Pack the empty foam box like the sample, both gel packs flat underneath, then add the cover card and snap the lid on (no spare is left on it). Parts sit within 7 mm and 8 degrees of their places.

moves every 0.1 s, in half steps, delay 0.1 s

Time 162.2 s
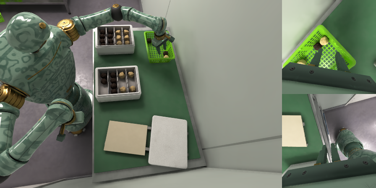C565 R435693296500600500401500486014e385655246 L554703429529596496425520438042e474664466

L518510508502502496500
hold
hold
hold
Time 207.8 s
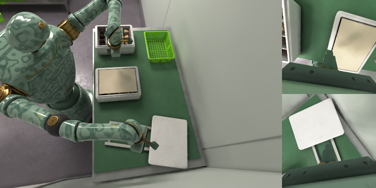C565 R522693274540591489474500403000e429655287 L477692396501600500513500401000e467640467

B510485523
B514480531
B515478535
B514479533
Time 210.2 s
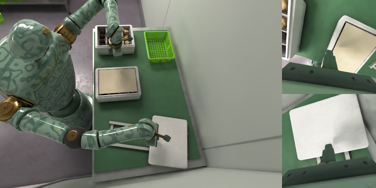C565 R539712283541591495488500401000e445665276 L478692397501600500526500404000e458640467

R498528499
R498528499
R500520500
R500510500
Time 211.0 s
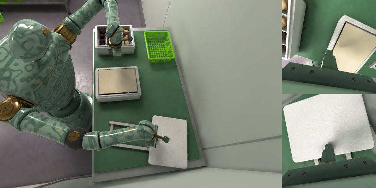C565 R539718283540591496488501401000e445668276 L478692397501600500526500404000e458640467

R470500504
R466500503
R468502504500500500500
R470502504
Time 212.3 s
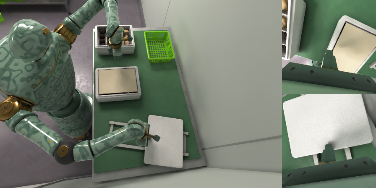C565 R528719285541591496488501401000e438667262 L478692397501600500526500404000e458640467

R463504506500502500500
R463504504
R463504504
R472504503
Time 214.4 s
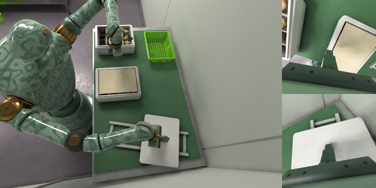C565 R550718282563577492489500401000e444673273 L478692397501600500526500404000e458640467

R500502500
R497504501
R486504503501500503500
R472504503501500507500
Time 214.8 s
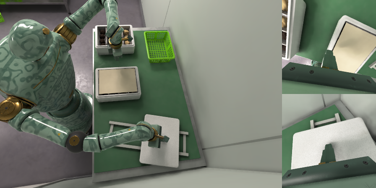C565 R550718282564577492488500401000e444673273 L478692397501600500526500404000e458640467

R461504505502500512500
R456502505503500512500
R449504506503500514500
R445506507502500516500
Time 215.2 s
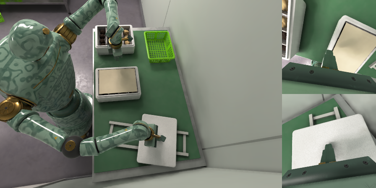C565 R543718283559581493488500401000e441672267 L478692397501600500526500404000e458640467

R440508507503500519500
R438508508502500520500
R438504508502500520500
R438506508503500519500
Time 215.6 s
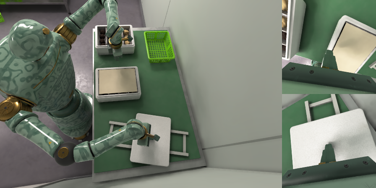C565 R531719284549587494488500401000e437669260 L478692397500600500526500404000e458640467

R440506509503500519500
R440508507503500519500
R446506505503500519500
R452506505502500516500
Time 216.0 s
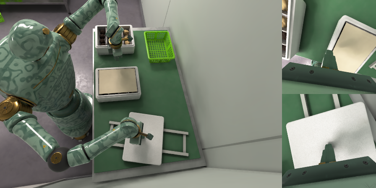C565 R518719286538593496488500401000e433666255 L478692397501600500526500404000e458640467

R458506506503500514500
R465504506502500512500
R479504504
R491504500
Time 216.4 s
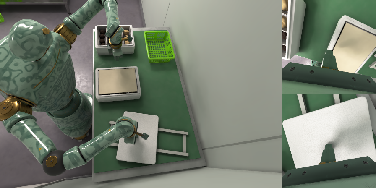C565 R509720287529596497488501401000e430664253 L478692397501600500526500404000e458640467

R498504499501500503500
hold
hold
R500480496 L514502473501504498500
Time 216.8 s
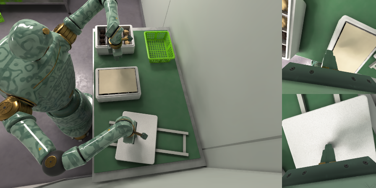C565 R509720287528596497488501401000e430664252 L478692397501600500526500404000e458640467

R500458485499500502500 L529506443500508496500
R500454450493500510500 L541510420501512492500
R499468417489500519500 L550510406501514492500
R499480402488500523500 L554512401501516492500
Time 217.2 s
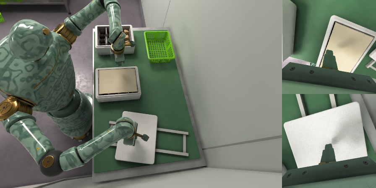C565 R508713282524597495487498401000e430660253 L483693387504600501521500402000e464639457

R497490396485500524500 L555512399500516489500
R496496398484500528500 L555512399498516488500
R496500403484500528500 L553512399498516490500
R499508428488500517500 L555512398500514491500
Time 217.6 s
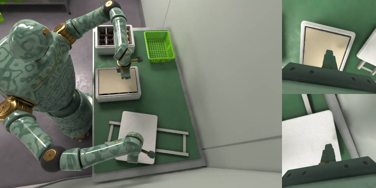C565 R508711260506599485489486402000e433656257 L495696365510600501510500400000e473640435

R500514454494500508500 L555512399500514491500
R500510476497500503500 L553514399498514490500
L554516401497514488500
R498500499 L552528405498516488500
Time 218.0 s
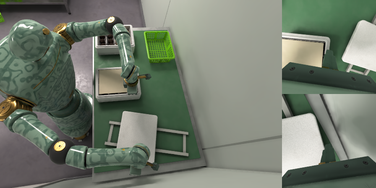C565 R508713249497598480490480402000e437657263 L507699344515599500499500400000e476645412

L546542415498514490500
L530550441497510492500
L515546470499506493500
L507528490
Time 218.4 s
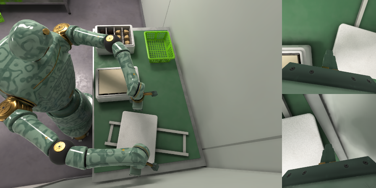C565 R508713248497598480490480403000e437658262 L516707326521598498489500401000e474655393

R499498502
hold
hold
R498516499 L500516500
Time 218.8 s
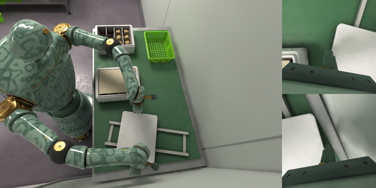C565 R508713248497598480490480403000e437658263 L517711325523597498488500401000e474657392

R498534499 L500534500
R499540497 L500542500
R498536499 L499538502
R497532501 L497532501
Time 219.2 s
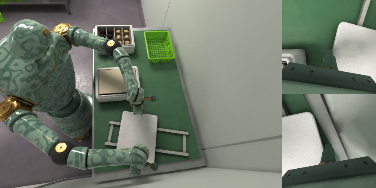C565 R508719248497598480490480403000e437661262 L518717325523597498488500401000e474661392

R499526502 L498526499
R500516504 L498516495
R500504509 L499506493
R500498511 L497498492
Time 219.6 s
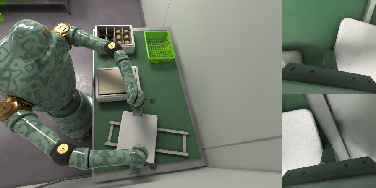C565 R508725248497598480490480403000e437664261 L517723324523597497488500401000e475664391

R499498513 L498498490
R500498515 L497498488
R501498518 L496498485
L495498487497500501500
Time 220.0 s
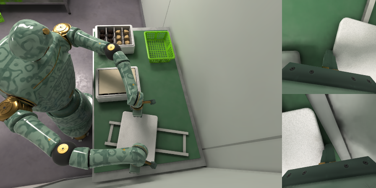C565 R508725250497598479490479403000e437664261 L518723323523597498488501401000e474664389

hold
hold
hold
R499474508 L494474493
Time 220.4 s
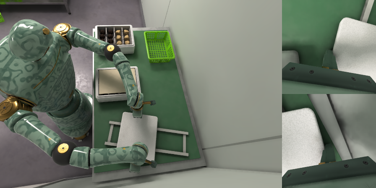C565 R508725251497598479490479403000e437664262 L518723322523597498489501401000e473665388

R499450508 L495450496
R499432508 L494430498
R496424509 L495424502
R489424519500502500500 L494424513500502500500
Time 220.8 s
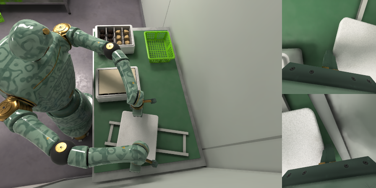C565 R508716251497598480490479403000e437659262 L517714322523597498489500401000e473660388

R480432535500504500500 L493432525500506500500
R465452546500514500500 L501452533497516501500
R448472554500526500500 L511472535497526501500
R439488565502532501500 L515486541500532500500
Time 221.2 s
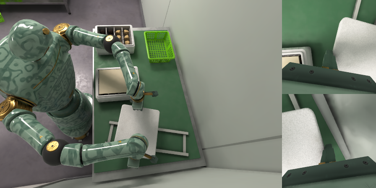C565 R504703257497598479485479403000e434650261 L517701327522597496483500401000e474653394

R434494576502532501500 L511492550500534500500
R433494584502532501500 L507496555498532499500
R433496589502534501500 L507498555498532499500e513504566
R435498590501534503500 L506498553500532500500
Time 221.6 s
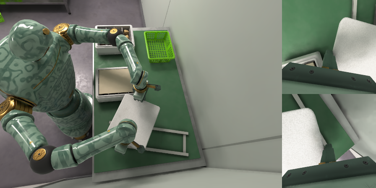C565 R491702273493598481463480410000e428647255 L520699337521597491460500408000e478654407

R435500590501532503500 L505498550500532500500
R438498593499532502500 L503498547500532500500
R439498596500534500500 L502498546500532500500
R440500598502534501500 L499498543500532500500
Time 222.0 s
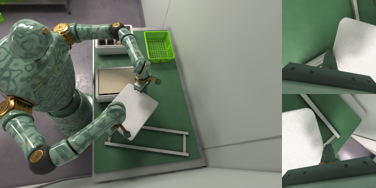C565 R479702289489598483444480420000e428647255 L521700346518597486441500419000e479656420

R442500599502532501500e527524523 L497498542500532500500
R444498600501532503500 L496498540500532500500
R445498601501534503500 L496500540500532500500
R448498604502534501500 L492500538500530500500
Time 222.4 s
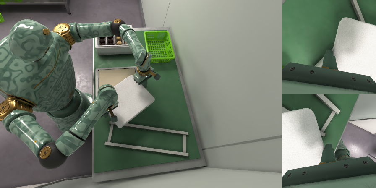C565 R466702313484598487424479438000e433651260 L521699357514597482421500438000e479660430

R450500605502532501500 L491498535500530500500
R452500606502532501500 L488498534502532501500
R454500606502532501500 L488498534502532501500
R456498605502532501500 L486500531500532500500
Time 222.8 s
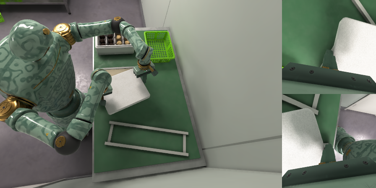C565 R456702335482598491412480458000e442656272 L519699365509597479409500459000e479662437

R461498601502534501500 L484500526500532500500
R468502589502532501500 L486502518501530498500
R477504573502526501500 L489502510500524500500
R484510552502516501500 L490510513500514500500
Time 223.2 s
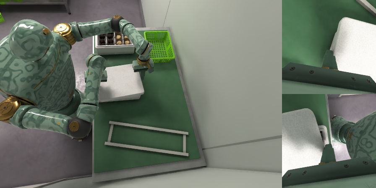C565 R448702357480598496404480480000e448661288 L517700370504597478402500481000e477665442

R488516534 L489516519
R493512517500500500500 L492512514
L494502504
hold
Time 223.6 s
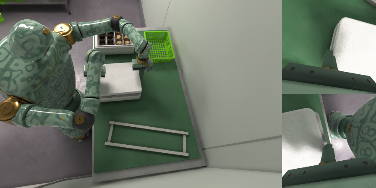C565 R444704365479598497403479487000e449665295 L515702374503597478401500487000e477667446

hold
hold
R505506498504502500500 L487508490502502505500
R503514497507504499500e499530487 L485518485506504507500
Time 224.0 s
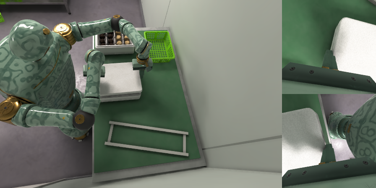C565 R444704365478598497403478486000e449665295 L516702374504597478401501487000e476667446

R508516497 L487520486
R509516500503502497500 L489518491
hold
R511502500
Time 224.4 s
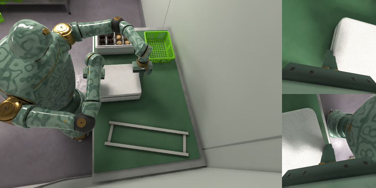C565 R443708364477597501403478487000e449670294 L516706373503598481401500488000e477668444

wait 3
R511498500
hold
hold
L489496495
R511498500 L489494495
hold
hold
R504498500 L495494496
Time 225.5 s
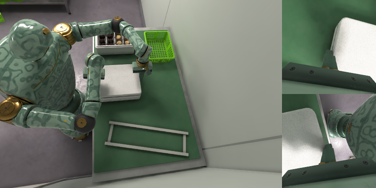C565 R443708364477597501403477487000e449671293 L516707373503598481401500488000e477668444

R497498497 L503494497
R491494496 L509492500
R486486496 L513484501
R490460498 L508460501
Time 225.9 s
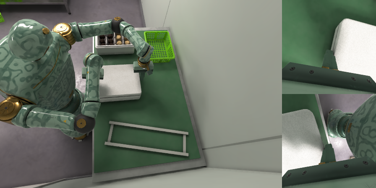C565 R442707364478598501403479487000e449671293 L517706373501598480401499489000e477668443

R494434499 L502434501
R496428498 L497428501
R498440499 L497440501
R498466499 L500466500
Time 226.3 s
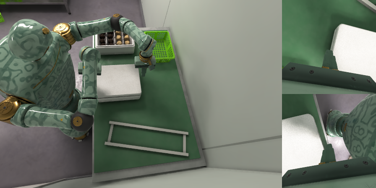C565 R440694364479598501403479487000e449663294 L518693373501598480401499489000e477661441

L500488500
hold
hold
hold
R510500472499500497540 L494500534504500500540
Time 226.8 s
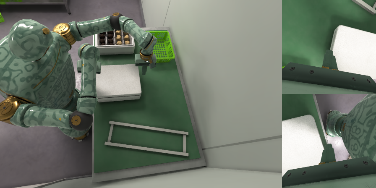C565 R440692364479598501403479487000e448660294 L518690373501598480401499489000e477659440

R523502438500500496540 L488502573506500501540
R532502411499500493540 L482502601507500499540
R536502396500500491540 L480502618509502500540
R537500390500500491540 L478502626511500500540
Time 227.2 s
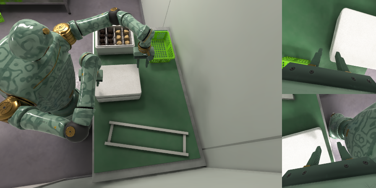C565 R446692349483598501402483488065e446659282 L515691389502599485401500489055e474659450

R538500388498500490530 L477502628512500503539
R540502387498500490500 L477502628512500503500
R540502387498500490500 L477504628513500501500
R541500389498500488500 L477504628511500500500
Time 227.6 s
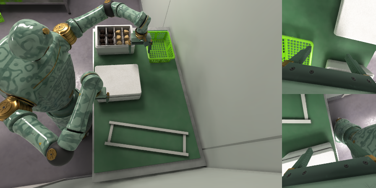C565 R453693328488599501401488488110e436656261 L512692414501600491401500489109e464660468

R541500389498500488500 L479502624510500502500
R540502389498500490500 L482502601510500502500
R538502392498500490500 L488502573508500501500
R532500411497500492500 L493500541
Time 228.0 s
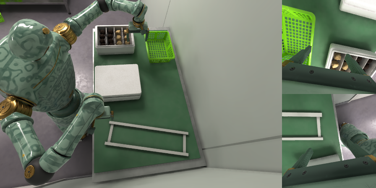C565 R463694301496600501401496488110e422655246 L507693440500600499401500489109e452662480

R523498436499500493500
R514500467
R505500489
hold
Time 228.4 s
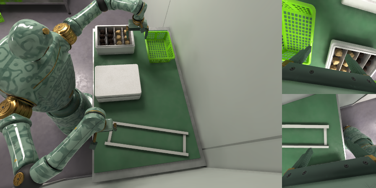C565 R467694289500600501401500487110e415655241 L507693444500600500401500489109e450662482

hold
hold
hold
hold
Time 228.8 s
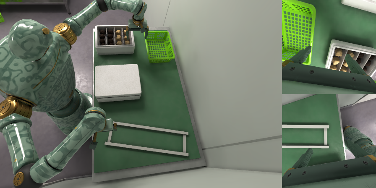C565 R467694289500600500401500488110e415655241 L507693444500600500401500489109e450662482

hold
hold
hold
hold
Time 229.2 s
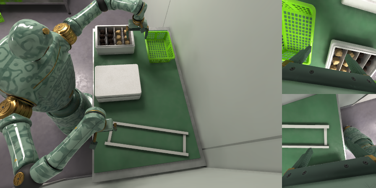C565 R468694289500600500401500487110e415655241 L507693444500600500401500489109e450662482

hold
hold
hold
hold
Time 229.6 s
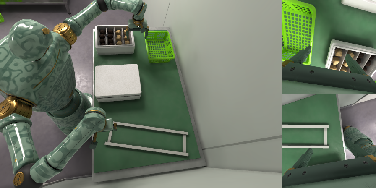C565 R468694289500600500401500487110e415655241 L507693444500600500401500489109e450662482

done
